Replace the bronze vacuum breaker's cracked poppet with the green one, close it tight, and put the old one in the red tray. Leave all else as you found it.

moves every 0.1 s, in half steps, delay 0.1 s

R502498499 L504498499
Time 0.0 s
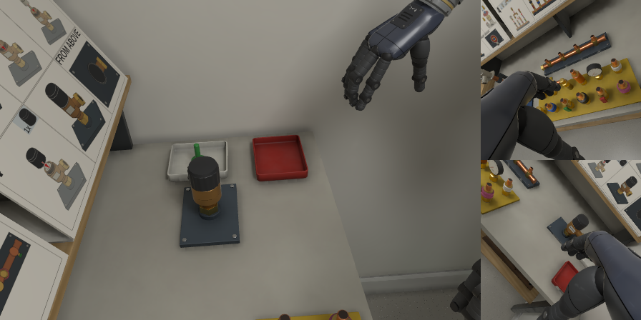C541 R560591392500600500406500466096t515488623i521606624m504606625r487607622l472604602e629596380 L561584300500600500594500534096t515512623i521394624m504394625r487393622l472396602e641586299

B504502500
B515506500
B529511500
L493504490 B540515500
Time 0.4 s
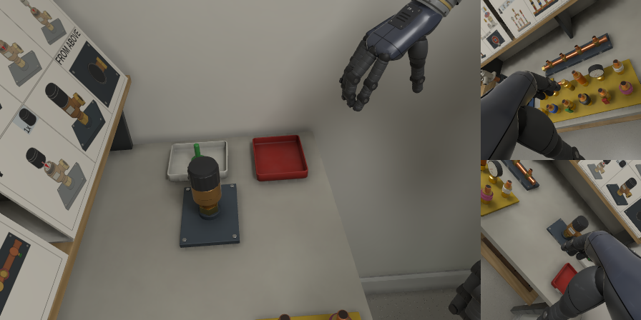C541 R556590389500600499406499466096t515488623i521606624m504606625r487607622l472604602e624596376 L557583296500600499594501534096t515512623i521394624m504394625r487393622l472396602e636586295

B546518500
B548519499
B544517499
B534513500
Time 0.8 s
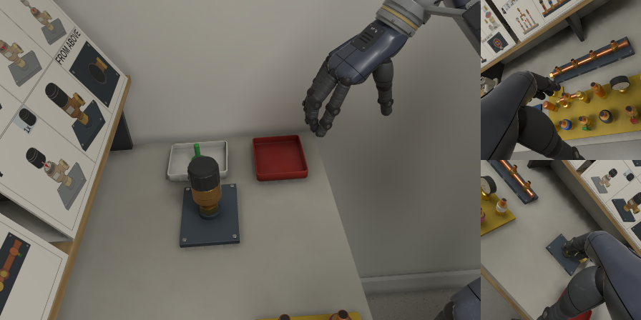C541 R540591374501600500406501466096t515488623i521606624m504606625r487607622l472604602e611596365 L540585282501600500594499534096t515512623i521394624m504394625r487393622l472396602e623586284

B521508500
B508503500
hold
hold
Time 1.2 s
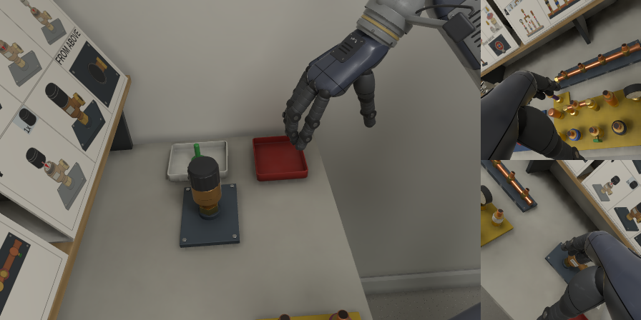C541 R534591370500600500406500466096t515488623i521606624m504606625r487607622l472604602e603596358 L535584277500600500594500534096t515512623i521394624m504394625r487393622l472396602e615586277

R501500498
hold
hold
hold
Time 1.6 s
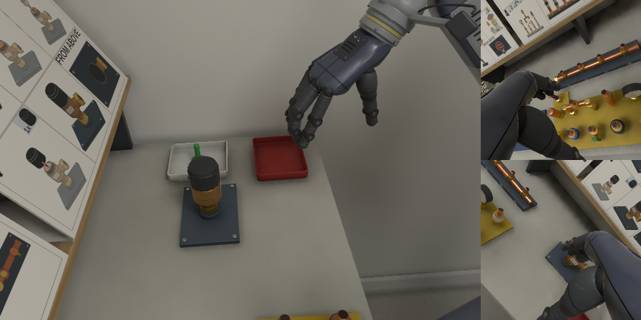C541 R534591370500600500406500466096t515488623i521606624m504606625r487607622l472604602e603596358 L535584277500600500594500534096t515512623i521394624m504394625r487393622l472396602e615586277

hold
hold
hold
hold
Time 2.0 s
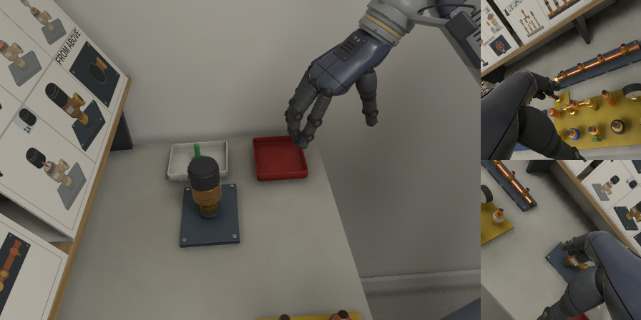C541 R534591370500600500406500466096t515488623i521606624m504606625r487607622l472604602e603596358 L535584277500600500594500534096t515512623i521394624m504394625r487393622l472396602e615586277

Rr500498500
Ri501500500m501500500r500475500l501490505
Ri502500500m502500500r501445484l504460505
Rr502440459l507438484
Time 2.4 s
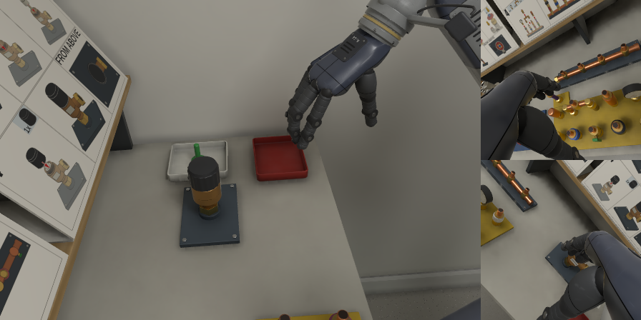C541 R534591369500600500406500466096t515488623i522605624m504606625r487592622l472599605e603596358 L534584277500600500594500534096t515512623i521394624m504394625r487393622l472396602e615586277

Ri502500500r503461446l506447457
Rr501487461l503474456
Rr501499483l500497472
Rr500500495l500500493
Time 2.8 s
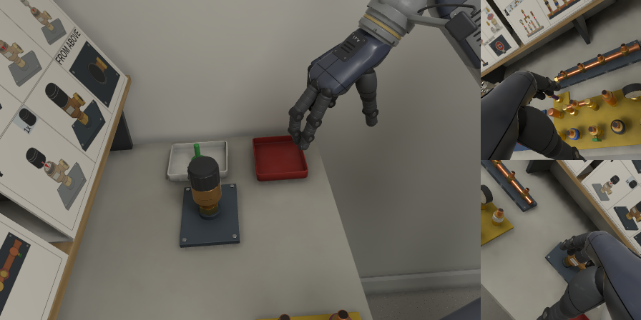C541 R534591370500600500406500466096t515488623i524605624m506606625r490540568l478538564e603596358 L535584277500600500594500534096t515512623i521394624m504394625r487393622l472396602e615586277

R500498500500504500500t500505501i500492501m500495500l501501496
R492498502499518498500t500512501i500485501m500488500r500500499e492502492
R482500503499534496500m500488500e486502485
R471502506500552494500t500506500i500496500m500490500l500500499e485502492
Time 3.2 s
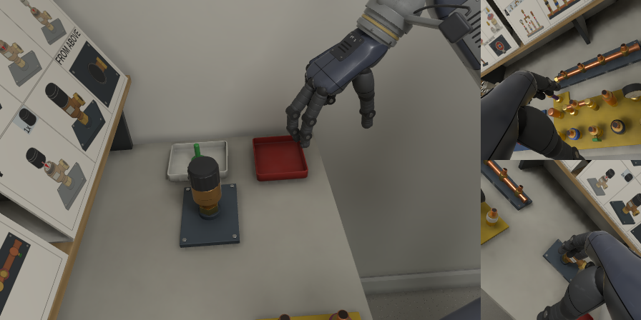C541 R533591370501600499403501475085t515496624i524594626m506598625r490540566l479539560e602596357 L535584277500600500594500534096t515512623i521394624m504394625r487393622l472396602e615586277

R461502511500566492500t500505500i500499500
R456502512500578492500t500505501i500498500m500499500
R452502513500586492500t500510501i500495500m500498500r500500498l500500498
R449502512498590492500t500501500i500499500m500499500r500500501l501500500
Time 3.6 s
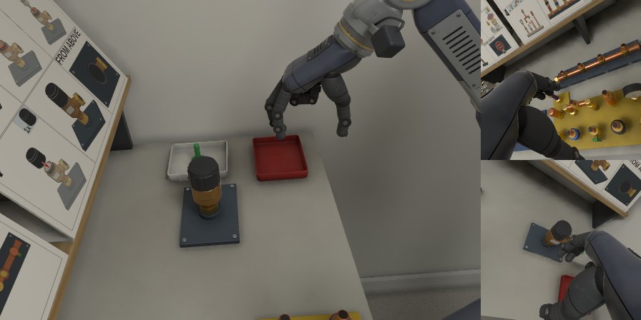C541 R522592373508600496407509536071t515504625i524589625m506592625r490540565l479539559e595595361 L535584277500600500594500534096t515512623i521394624m504394625r487393622l472396602e615586277

R450504514496590493500i500501500r500500501l501500500
R450504514494590493500r500500501l500500501
R454502515493584496500
R465500510496562499500i500501500e440488471
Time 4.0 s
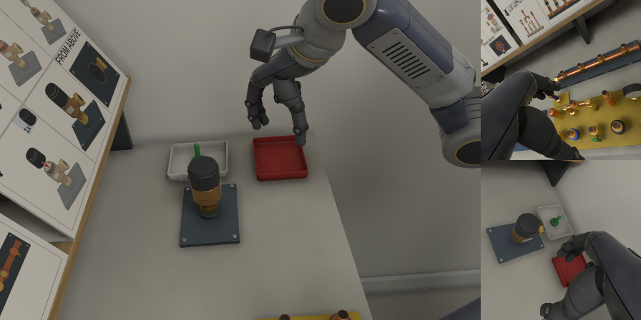C541 R512593375508599487444515581072t515503624i524590625m506591625r490540566l479539560e583591366 L534584277500600500594500534096t515512623i521394624m504394625r487393622l472396602e615586277

R479502506496540501500e453502430
R488504501496532499500e463502427
R490504503498530499500e465496443
R487502506498530499500e468490453
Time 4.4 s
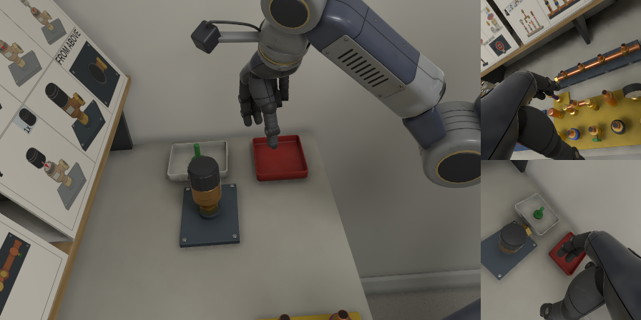C541 R506594377503598481476519595073t515503624i524591626m506591625r490540566l479539560e570589353 L535584277500600500594500534096t515512623i521394624m504394625r487393622l472396602e615586277

R481504507498538499500e460484453
R468506511494560500500e441468444
R458510512492580500500e429454445
R455512510492586502500e428444451
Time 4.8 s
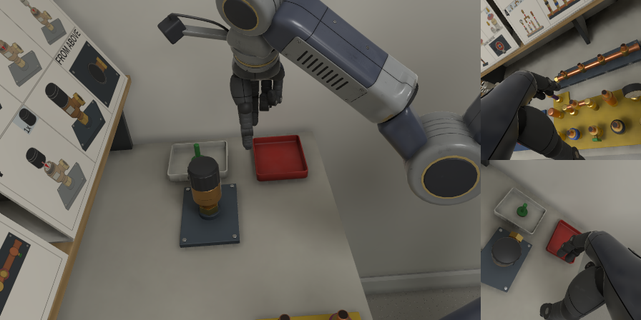C541 R500595379496597477511524597073t515503624i524591626m506591625r490540566l479539560e562585344 L535584277500600500594500534096t515512623i521394624m504394625r487393622l472396602e615586277

R458512512493584504500e431436455
R461510511493578506500e437432460
R467510507495570505500e446434471
R472510506495560505500e459446493
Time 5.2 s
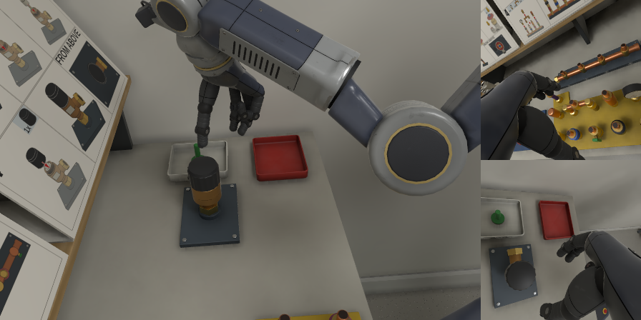C541 R489599382478595479568530567073t515503624i524591626m506591625r490540566l479539560e544568333 L535584277500600500594500534096t515512623i521394624m504394625r487393622l472396602e615586277

R476506505495550505500e469458509
R481504505497542503500
R487502504499530502500
R494500502499514502500
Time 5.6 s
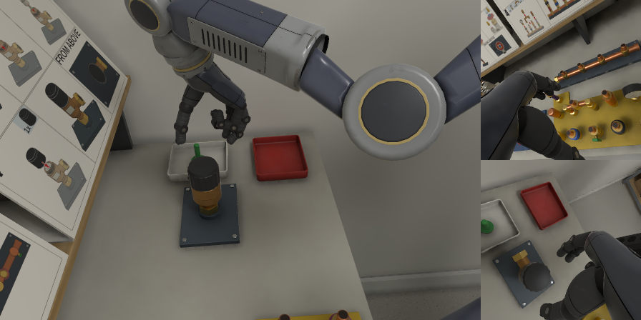C541 R483601383470594485585533541073t515503624i524591626m506591625r490540566l479539560e538560335 L535584277500600500594500534096t515512623i521394624m504394625r487393622l472396602e615586277

R502498499501504502500
R504498499
hold
hold
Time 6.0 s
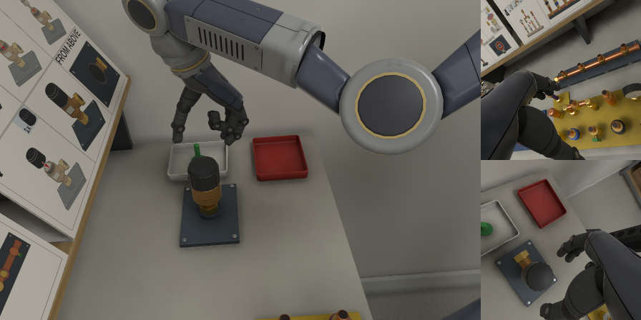C541 R483601383469594486585534540073t515503624i524591626m506591625r490540566l479539560e538560335 L535584277500600500594500534096t515512623i521394624m504394625r487393622l472396602e615586277

hold
R504496499
R506496498
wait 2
R499510498500510500500
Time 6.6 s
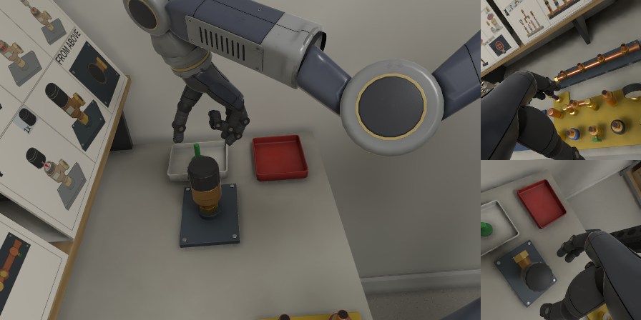C541 R483600383469594486585534540073t515503624i524591626m506591625r490540566l479539560e538561335 L535584277500600500594500534096t515512623i521394624m504394625r487393622l472396602e615586277

R497526497500520500500
R497536497500528500500
R497542497500530500500
R497546497499522502500
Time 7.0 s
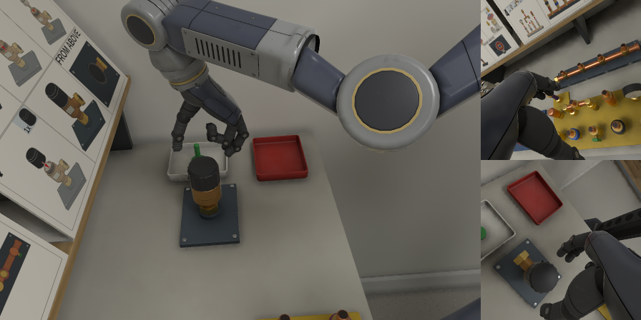C541 R482608383467594492591534523073t515503624i524591626m506591625r490540566l479539560e538560337 L535584277500600500594500534096t515512623i521394624m504394625r487393622l472396602e615586277

R499544496499512502500
R501538498
R502532499
R504526499
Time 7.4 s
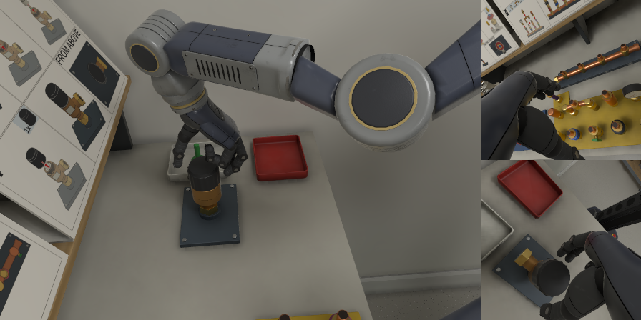C541 R481617383466594493592535517073t515503624i524591626m506591625r490540566l479539560e538561338 L535584277500600500594500534096t515512623i521394624m504394625r487393622l472396602e615586277

R504518499
R502508499
hold
hold
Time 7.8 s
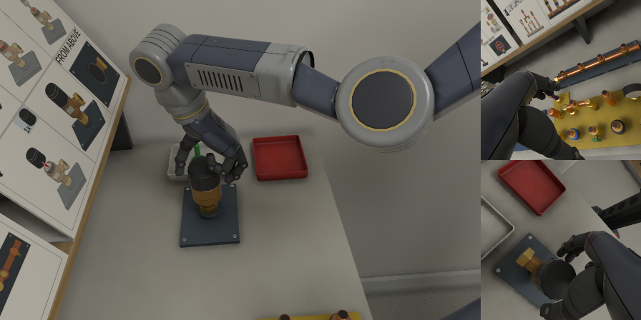C541 R481620383466594493592535518073t515503624i524591626m506591625r490540566l479539560e539562339 L535584277500600500594500534096t515512623i521394624m504394625r487393622l472396602e615586277

hold
hold
R503496497
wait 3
Rt500508500i500492500m500492500
R502498501t500512500i500489500m500488500
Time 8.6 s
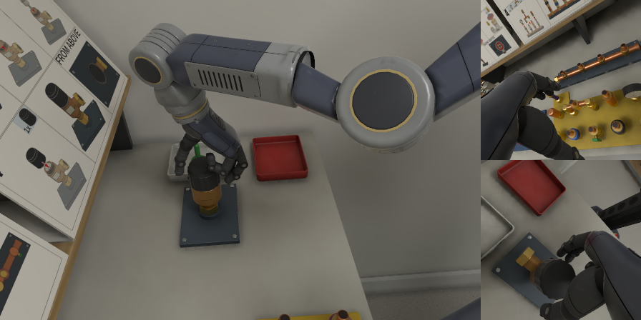C541 R481620382466594493592535518070t515504624i524589626m506589625r490540566l479539560e539562339 L535584277500600500594500534096t515512623i521394624m504394625r487393622l472396602e615586277

Rt500512500i500489500m501488500
R502498499502498499500t500511500i500489500m501490500
Ri499496499m500497499r500500499l500500499
R502498499500498500500t501522497i499491499m500492498r500500497l501500497
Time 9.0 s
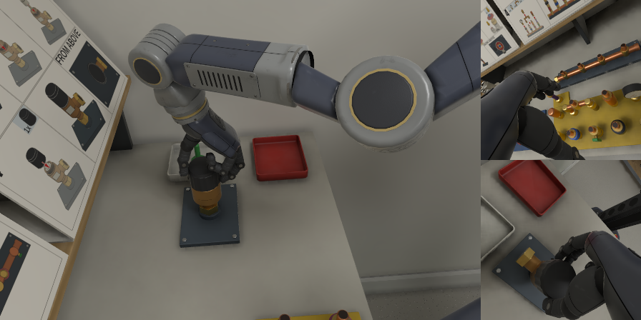C541 R481620383467594494592534519055t515511625i524581626m506580626r490540566l479539560e539562339 L535584277500600500594500534096t515512623i521394624m504394625r487393622l472396602e615586277

R502498499500496500500t502532493i498486498m499487496
R502498499500492500500r500500497l501501497
R504498501500488500500t502532492i499482497m500483495r500500497l501501497
R504498501499480502500m500483496
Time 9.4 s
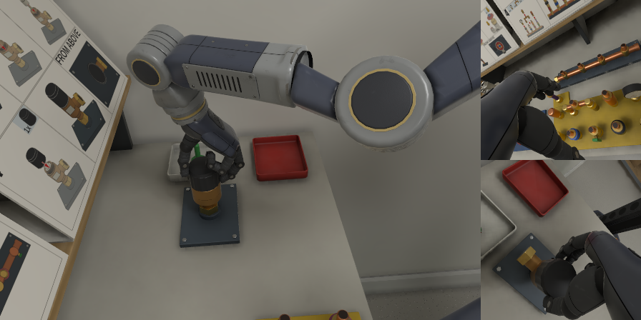C541 R481620383468594492592533523053t516513624i523582625m505581625r490540563l479539556e539562339 L534584277500600500594500534096t515512623i521394624m504394625r487393622l472396602e615586277

R502498501501462502500r500500497l500500498
R501496504501442502500t498532493r500500497l500500498
R500496506501416502500
R496498507501394504500t495532493r500501498l500501498
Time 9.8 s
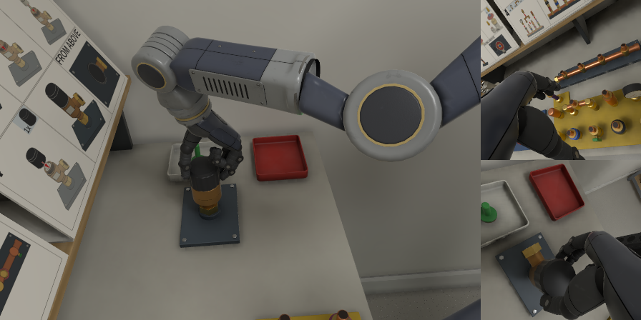C541 R481620383475594478573533559053t519513625i523581625m505580625r490540559l479540553e542567338 L535584277500600500594500534096t515512623i521394624m504394625r487393622l472396602e615586277

R495498504499384502500e532536489
R494498502499382502500
R493498498499382502500r499501499l500501499
R495498495498382501500
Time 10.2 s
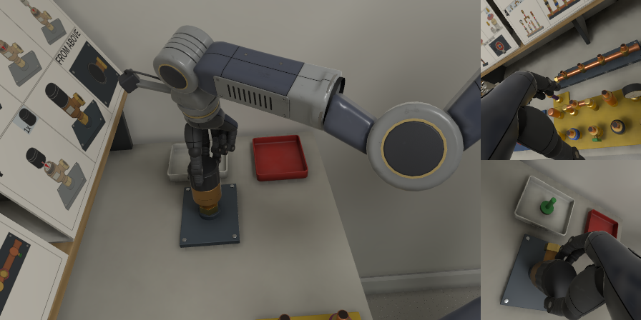C541 R481620383497594467511534594053t513513624i524581625m505580625r490541558l479541552e548573337 L535584277500600500594500534096t515512623i521394624m504394625r487393622l472396602e615586277

R496498495498384501500t503532493i498483498
R496498493498384501500r500501499
R497498490498384501500
R499498490498384499500
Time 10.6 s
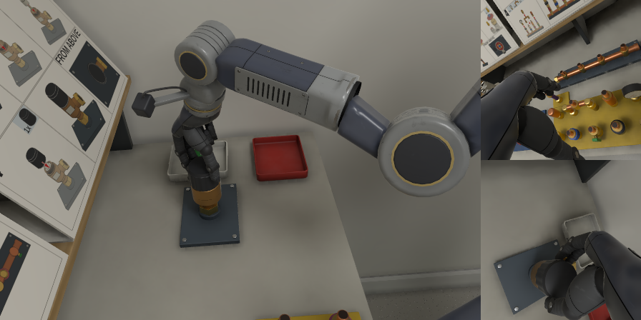C541 R480620383526594480427533560053t512513624i524581625m505581625r490542556l478542551e553578341 L535584277500600500594500534096t515512623i521394624m504394625r487393622l472396602e615586277

R501498489498382499500t505532493r500501499
R501498489498382499500
R503498489497384497500
R505498488497384497500
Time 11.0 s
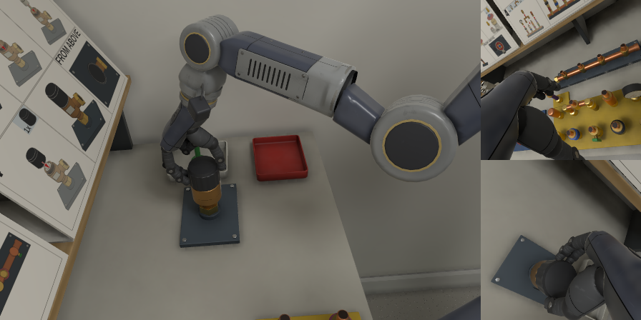C541 R480620383533594504406533492053t513513624i524581625m505580625r490543556l478542551e552578346 L535584277500600500594500534096t515512623i521394624m504394625r487393622l472396602e615586277

R507498488499384496500e475472530
R509498489499382498500
R512498490499382496500
R512498492501384496500
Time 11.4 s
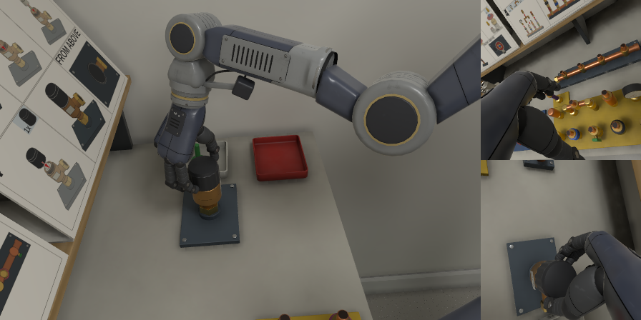C541 R480620383514594530456534416053t514512625i524580625m505580625r490543556l478542551e547572355 L535584277500600500594500534096t515512623i521394624m504394625r487393622l472396602e615586277

R513498494501384498500
R513496496501384498500
R514496498501384498500
R513498501503392497500
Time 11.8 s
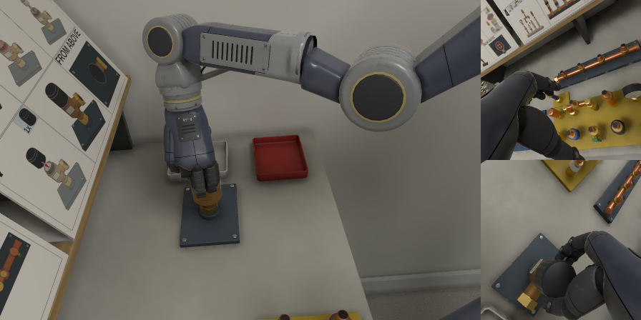C541 R480620382489594532527534410053t515512625i524580625m505579625r490543556l478542551e545567359 L534584277500600500594500534096t515512623i521394624m504394625r487393622l472396602e615586277

R510498499503432497500
R508498498502476499500
R506498498
hold
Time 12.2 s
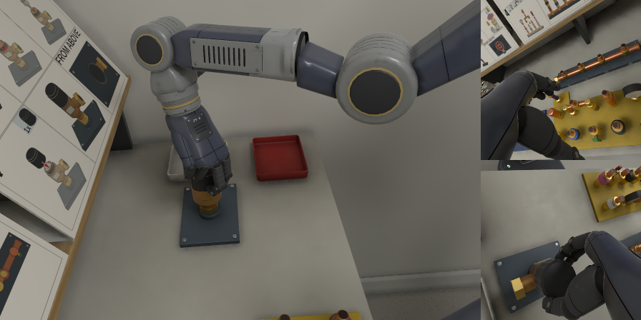C541 R481620382477594525562534429053t516512625i524580625m505579625r490543556l478542551e543565361 L534584277500600500594500534096t515512623i521394624m504394625r487393622l472396602e615586277

R506496498t501526495i499488498m501489497
R504496499t500509499i500496499m500496499
R504494501502506499500t500499500i500501500m500501500
R504494501502510499500t500498500i500502500m500502500
R502494499502516501500t501497500i500503500m500503500
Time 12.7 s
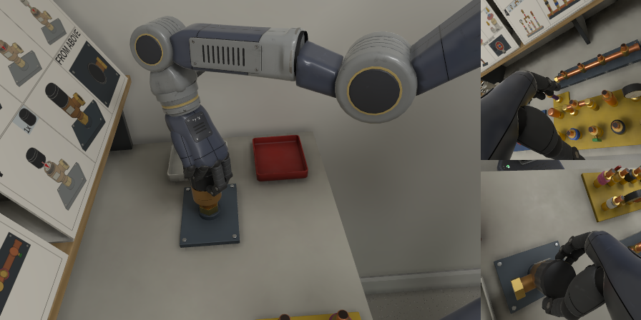C541 R481620382478594525561533428055t515511624i524581625m505580625r490543556l478542551e543565361 L534584277500600500594500534096t515512623i521394624m504394625r487393622l472396602e615586277

R501494498502536501500t501496500i500504500m500504500
R501498498502558499500t500494500i500507500m500508500r500498504l500499501
R497498497500580500500t499496500i500504500m501506500r500499504l500498505
R495498497501598502500m501503500r500498507l500499504
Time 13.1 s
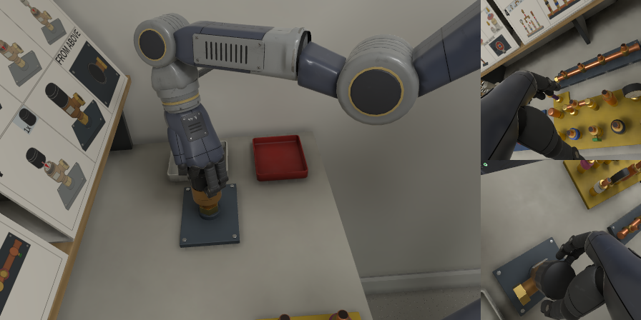C541 R481619382486594531539534415065t516506625i524586625m505585625r490542556l478541551e544566360 L535584277500600500594500534096t515512623i521394624m504394625r487393622l472396602e615586277

R496498499501606502500t500501500l500499503e510520476
R498498499500608500500t500501500r500500504l500500502
R498498501500608500500r500500502
R499498502500606500500r500500502l501500502
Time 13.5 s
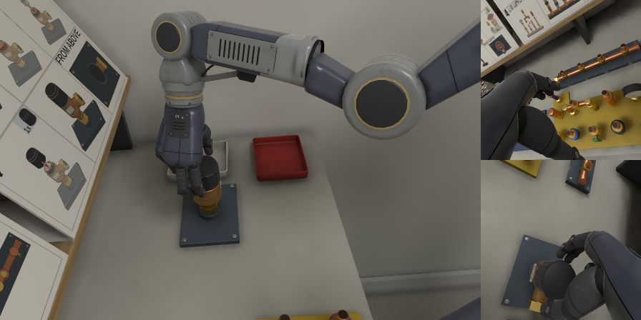C541 R480619382512594532467534412069t515505625i524588625m506588625r490540563l478540556e546570356 L535584277500600500594500534096t515512623i521394624m504394625r487393622l472396602e615586277

R499498504502606499500
R499498504502606499500r500500502l500500502
R499498504501608502500l500500502
R501498504501608502500
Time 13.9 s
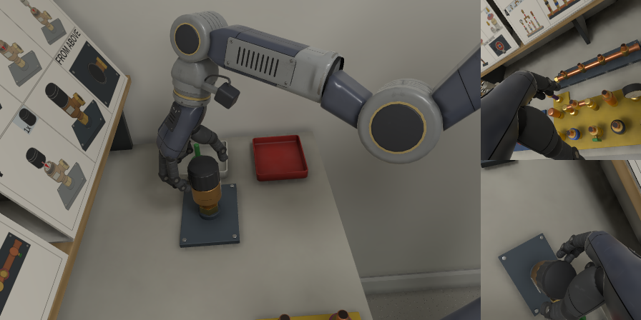C541 R480619383532594513414535463068t515505625i524588625m506588625r490540565l479540558e550575350 L535584277500600500594500534096t515512623i521394624m504394625r487393622l472396602e615586277

R503498503500606500500
R504498505500606500500e502504468
R505498505500608500500
R507496502500608500500
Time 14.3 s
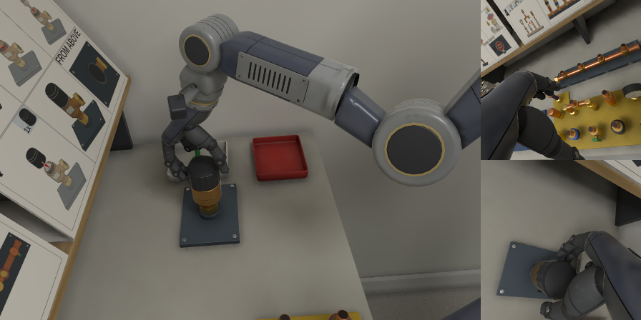C541 R480620383531594486414534538068t515505625i524588625m506588625r490541566l478540559e552578343 L535584277500600500594500534096t515512623i521394624m504394625r487393622l472396602e615586277

R507498502502606499500
R507498502502606499500
R508498500500608500500
R508496498500608500500
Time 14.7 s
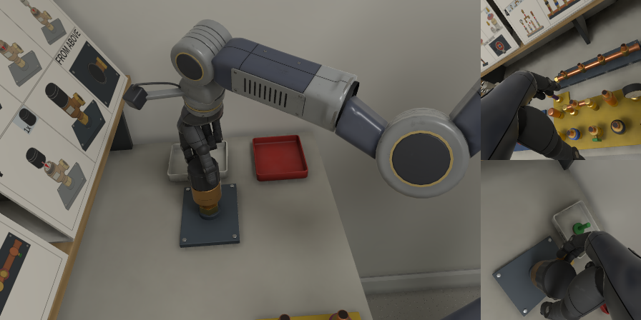C541 R481620383511594468470534589068t515505625i524588625m506588625r490541566l478540559e551577338 L535584277500600500594500534096t515512623i521394624m504394625r487393622l472396602e615586277

R508498498500606500500
R510498497500606500500
R509498495500608500500
R507496494500608500500
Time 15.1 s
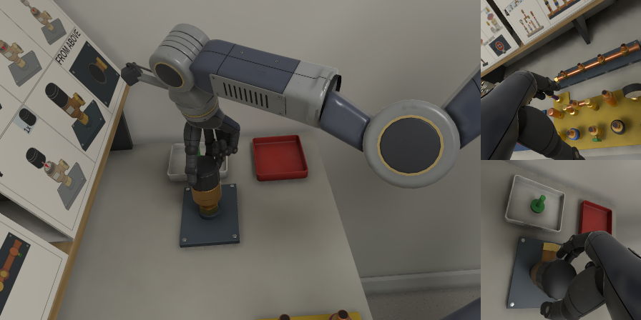C541 R481620383484594470544534583068t515505625i524588625m506588625r490541566l478540559e546571337 L535584277500600500594500534096t515512623i521394624m504394625r487393622l472396602e615586277

R505496495500608500500
R505498495500600500500
R505498496500560500500
R506498498500520500500
